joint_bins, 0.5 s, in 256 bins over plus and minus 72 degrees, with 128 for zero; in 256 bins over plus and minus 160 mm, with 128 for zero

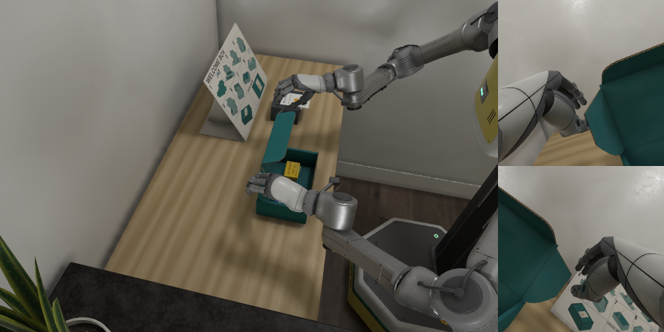R joints 27 35 -50 110 -23 -48 69, 673 -96 985, 62 18 -76, 73 20 65, 30, tips 15 28 134, 25 74 135, 7 74 135, -11 74 131. L joints 31 64 -63 102 -50 -36 136, 680 263 973, 66 -29 -69, -73 -5 -68, 30, tips 15 -28 134, 25 -73 135, 7 -74 135, -11 -74 131. Torso joints 785. Base. Camera 567 902 1806, 15 -64 -75, -98 -22 0

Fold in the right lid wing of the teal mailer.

134 121 129 111 124 138 131 74 128 128 128 128 128 128 128 128 128 128 128 128 128 128 128 128 128 128 128 73 128 128 128 128 128 128 128 128 128 128 128 128 129 128 128 128
